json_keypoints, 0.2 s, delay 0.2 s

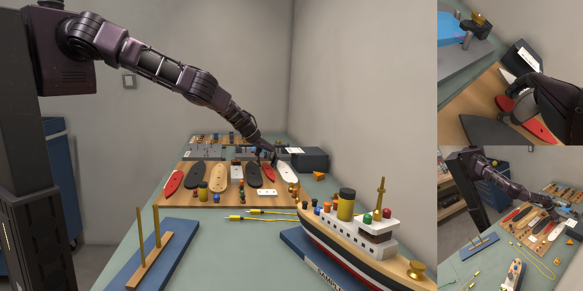R 571 -429 23, 1 -1 -100, 57 -82 2, 37, tips 13 14 105, 20 63 106, 5 63 105, -8 34 49, -18 34 44. Base. Camera -310 -856 357, 77 58 -26, 60 -80 -1
{"arm": {"points": [569.6, -427.0, 142.8, 554.9, -405.4, 22.3, 587.4, -451.8, 23.4], "thumb": [13.0, 13.7, 104.8], "index": [20.4, 62.8, 105.7], "middle": [5.1, 63.0, 105.5], "ring": [-8.0, 33.9, 49.2], "little": [-18.1, 33.7, 44.3]}, "base": [0.0, 0.0, 0.000]}

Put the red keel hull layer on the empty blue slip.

{"arm": {"points": [569.7, -427.3, 148.8, 554.8, -405.5, 28.3, 587.8, -452.4, 29.3], "thumb": [13.0, 13.9, 104.8], "index": [20.4, 63.8, 105.7], "middle": [5.1, 64.5, 105.5], "ring": [-8.0, 33.9, 53.5], "little": [-18.0, 33.1, 47.5]}, "base": [-0.1, 0.0, 0.000]}
